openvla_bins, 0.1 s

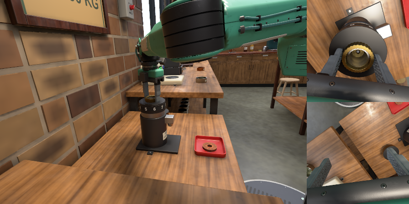R 292 -333 821, 7 95 31, -61 29 -74, 110. L -6 -19 709, 6 95 32, 67 20 -71, 60. Camera 429, -6 -95 -32

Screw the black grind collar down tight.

128 128 128 128 128 128 255 127 128 128 128 129 128 45
